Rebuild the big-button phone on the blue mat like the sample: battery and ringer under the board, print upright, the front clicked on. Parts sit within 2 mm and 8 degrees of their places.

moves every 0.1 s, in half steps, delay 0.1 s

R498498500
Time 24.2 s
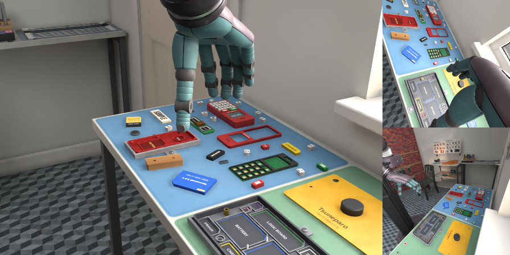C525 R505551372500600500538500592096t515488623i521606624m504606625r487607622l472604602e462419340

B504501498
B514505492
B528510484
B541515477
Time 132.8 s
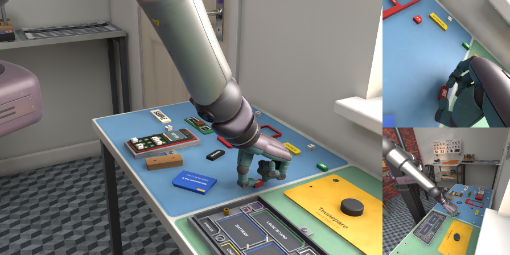C525 R534614426500600500586500552009t518530606i518564608m506543565r490541558l478541553e483490366

R490438508500510498500e477442517
R479430522500524498500e477432536
R457438545500550500500r499502499e488434561
R433456568500576500500
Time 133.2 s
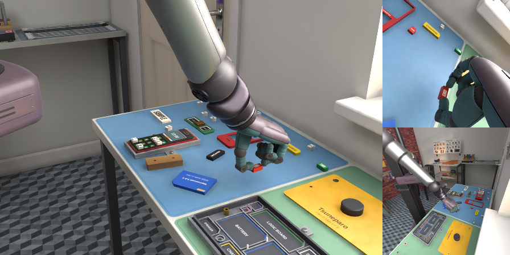C525 R532604428500600501589500545010t518530606i518564608m506544563r490542556l478542551e480483369

R410476588500600502500
R393490598500614502500
R382496602498620501500e552532656
R372498599498622501500e548548663
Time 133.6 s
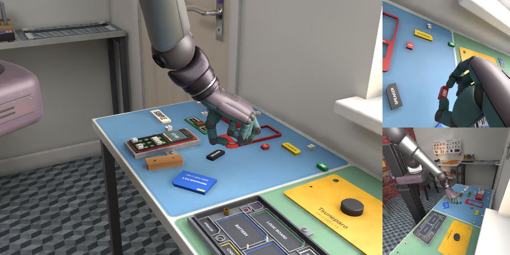C525 R520600442500600502600500494010t518530606i518564608m506544563r490543555l478542551e483478384

R364500598496622501500e542564664
R359500594496622501500e530570661
R363504587496614501500e520574644
R378512572498600501500
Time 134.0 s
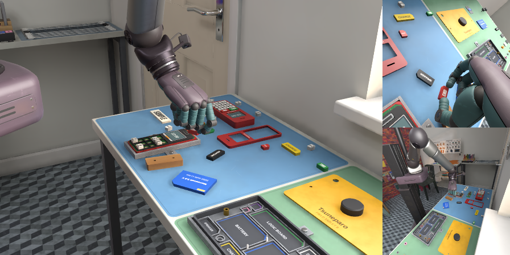C525 R499600458501600501574500433010t518530606i518564608m506544563r490543555l478542551e490486410

R408524552498576501500
R441538531500548502500
R470542516
R488536506500510500500
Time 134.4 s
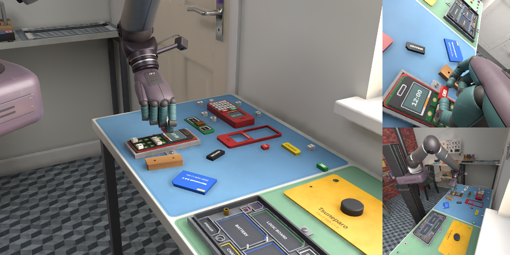C525 R485604466500600500541500409010t518530606i518564608m506544563r490543555l478542551e492496426

R496522501
hold
R499504498
hold
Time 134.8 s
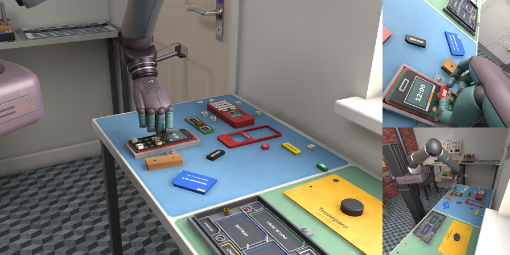C525 R484608467500600500539500408010t518530606i518564608m506544563r490543555l478542551e493500429

hold
hold
R500502500
R500504500500498500500
R500508498
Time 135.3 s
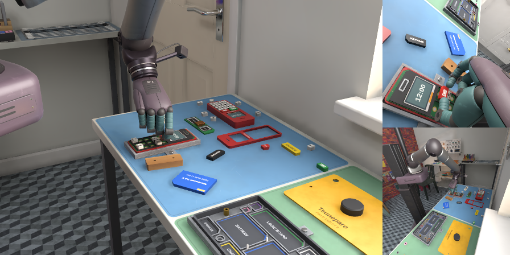C525 R484608467500600500539500408010t518530606i518564608m506544563r490543555l478542551e493500429

R500508498
R499508498
R498506500
R498504500
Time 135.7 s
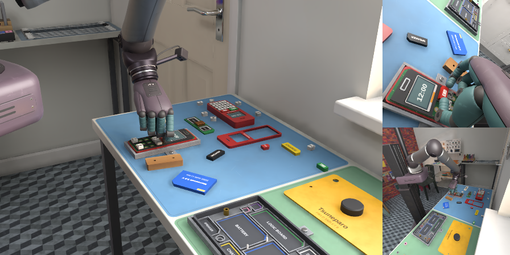C525 R485610467500600500540500408010t518530606i518564608m506544563r490543555l478542551e493501429

hold
hold
hold
Rt500502499i501497499
Rt501500500i500499500
